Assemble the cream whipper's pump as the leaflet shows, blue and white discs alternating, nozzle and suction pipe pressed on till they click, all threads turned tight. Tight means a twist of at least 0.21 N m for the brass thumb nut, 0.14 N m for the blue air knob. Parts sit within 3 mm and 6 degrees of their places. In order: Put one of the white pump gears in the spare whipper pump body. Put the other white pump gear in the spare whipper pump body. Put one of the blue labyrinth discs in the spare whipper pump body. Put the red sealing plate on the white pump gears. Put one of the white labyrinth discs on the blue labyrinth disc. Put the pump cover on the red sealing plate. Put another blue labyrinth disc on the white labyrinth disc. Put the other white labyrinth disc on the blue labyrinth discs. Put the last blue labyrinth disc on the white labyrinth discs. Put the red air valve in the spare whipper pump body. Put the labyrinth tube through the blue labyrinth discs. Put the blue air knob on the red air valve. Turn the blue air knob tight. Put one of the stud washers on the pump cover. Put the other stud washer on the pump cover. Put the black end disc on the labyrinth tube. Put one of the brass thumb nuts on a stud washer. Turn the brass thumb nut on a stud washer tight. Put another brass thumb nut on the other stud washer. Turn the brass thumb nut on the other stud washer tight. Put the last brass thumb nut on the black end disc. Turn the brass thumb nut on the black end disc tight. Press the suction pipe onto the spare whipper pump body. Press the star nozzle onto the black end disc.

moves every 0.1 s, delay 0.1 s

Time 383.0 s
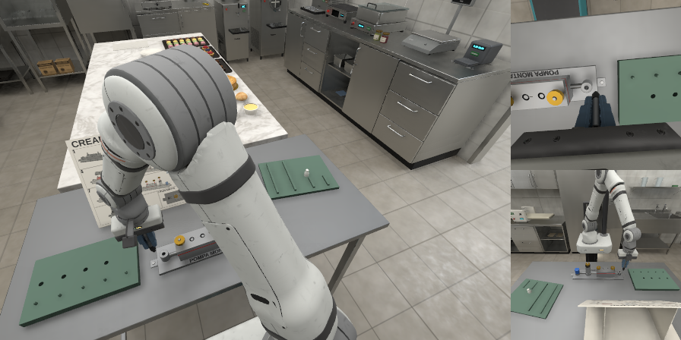C543 R434656340499600500407499463011e486528304

R509508501
R502508500
R500505500
hold
hold
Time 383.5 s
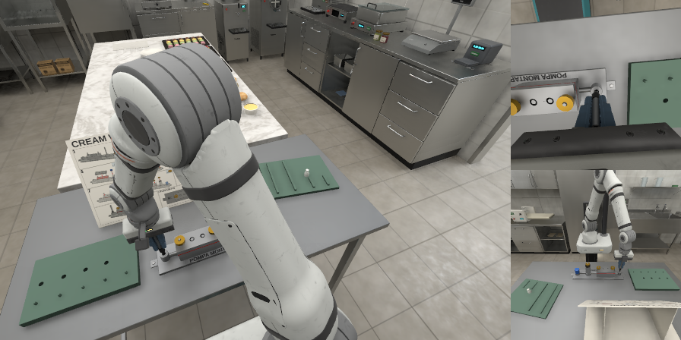C543 R436659340500600500407500463011e486529305

hold
R499501500
R499503500
R499504500
R500504500
R500504499
R500505499
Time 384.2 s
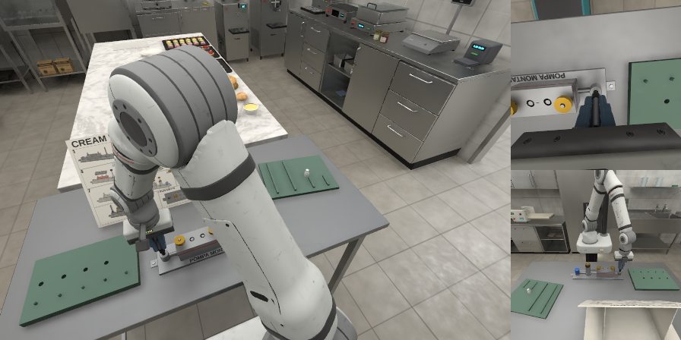C543 R436661340500600500407500463011e484530306

R500505500
R500505500
R500504500
hold
hold
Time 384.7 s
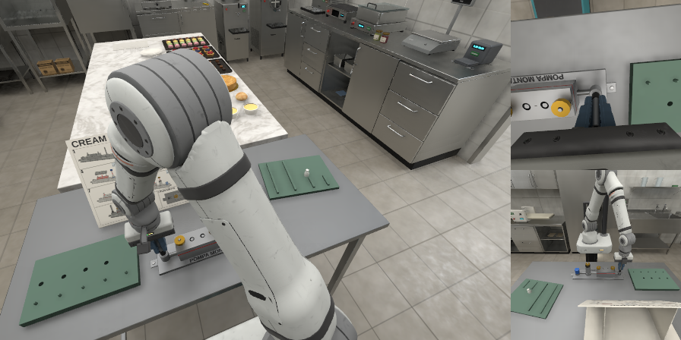C543 R436663340500600500407500463011e483531307

hold
R500501500
R500503500
R500505500
R500505500
R500507500
R500510500
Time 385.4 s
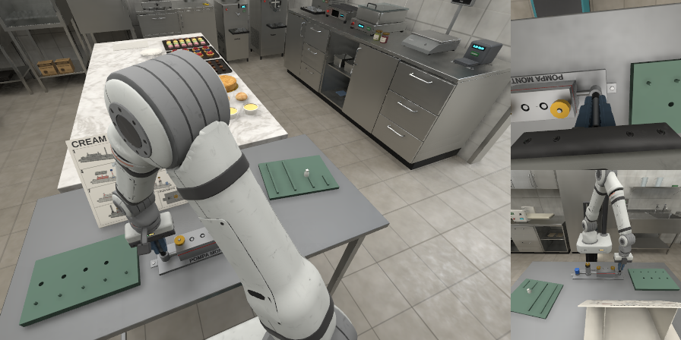C543 R436664341500600500407500463011e482531307

R500512500
R500514500
R500516499
R500517499
R499501501500500500500
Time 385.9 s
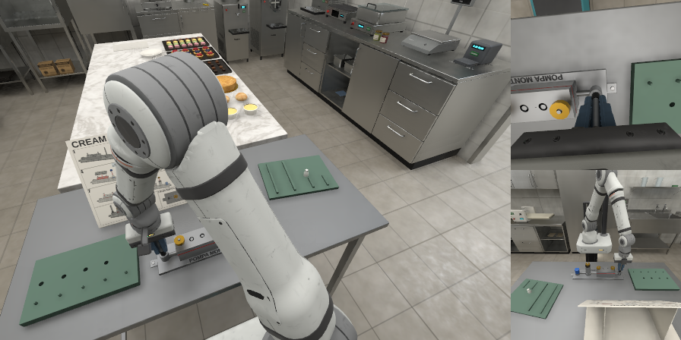C543 R435665341500600501407500464011e481532308

R499501500
hold
hold
hold
hold
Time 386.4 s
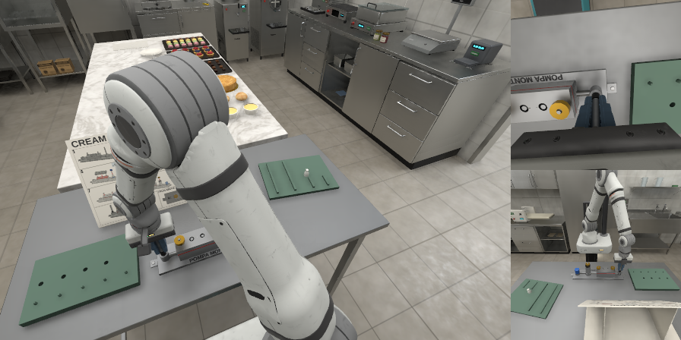C543 R436664340500600501407500464011e482531307

R500499500499500500500
R500497499
R500496499
hold
hold
R500499499500500500500
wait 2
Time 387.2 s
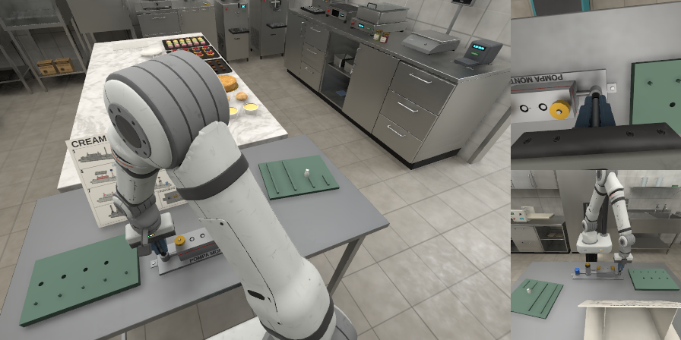C543 R436665340500600501407500464011e482531307

hold
R500500500
hold
hold
hold
R500500500500500500510
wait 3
